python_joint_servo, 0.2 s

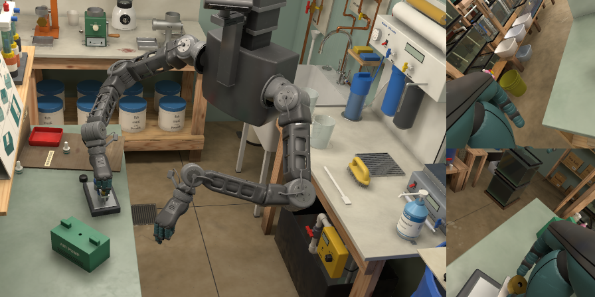R joints 37 52 -59 97 81 -50 -38, 492 -191 108, -1 -1 -100, 38 93 -1, 15, tips 16 26 124, 15 67 125, 7 44 66, -10 42 59. L joints 30 39 -43 110 18 -82 56, 553 201 188, 1 0 -100, -98 -18 -1, 16, tips 15 -25 124, 15 -69 126, 7 -43 74, -10 -40 66. Torso joints 631. Base. Camera 1422 1078 1342, -66 -52 -54, -68 73 12
right.servo_j([0.647, 0.911, -1.032, 1.700, 1.406, -0.872, -0.668])
right.gripper.move(0.015)
right.move_thumb(0.016, 0.026, 0.124)
right.move_index(0.015, 0.067, 0.125)
right.move_middle(0.007, 0.044, 0.066)
right.move_ring(-0.010, 0.042, 0.059)
left.servo_j([0.519, 0.672, -0.747, 1.912, 0.311, -1.428, 0.969])
left.gripper.move(0.016)
left.move_thumb(0.015, -0.025, 0.124)
left.move_index(0.015, -0.069, 0.126)
left.move_middle(0.007, -0.043, 0.074)
left.move_ring(-0.010, -0.040, 0.066)
torso.move(0.631)
base.move(0.000, 0.000, 0.000)

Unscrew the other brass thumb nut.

right.servo_j([0.426, 0.886, -0.825, 1.845, 0.961, -0.859, -0.108])
right.move_thumb(0.015, 0.026, 0.124)
right.move_middle(0.006, 0.044, 0.073)
right.move_ring(-0.010, 0.041, 0.064)
left.servo_j([0.520, 0.673, -0.747, 1.914, 0.311, -1.430, 0.969])
left.gripper.move(0.015)
left.move_middle(0.006, -0.043, 0.074)
